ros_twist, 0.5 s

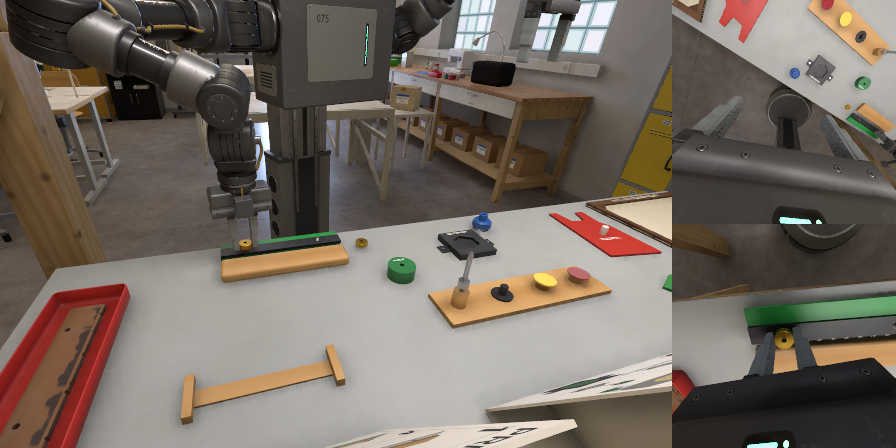R 348 -390 39, 0 0 -100, 19 98 0, 25. L 545 185 385, 0 0 -100, 0 -100 0, 110. Camera 930 -590 414, -70 52 -49, 58 81 3

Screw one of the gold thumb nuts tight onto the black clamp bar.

right_twist: {linear: {x: 0.000, y: -0.001, z: 0.000}, angular: {x: 0.00, y: 0.00, z: -2.08}}
right_gripper: {position: 0.000}
left_twist: {linear: {x: 0.000, y: 0.000, z: 0.000}, angular: {x: 0.00, y: 0.00, z: 0.00}}
left_gripper: {position: 0.110}
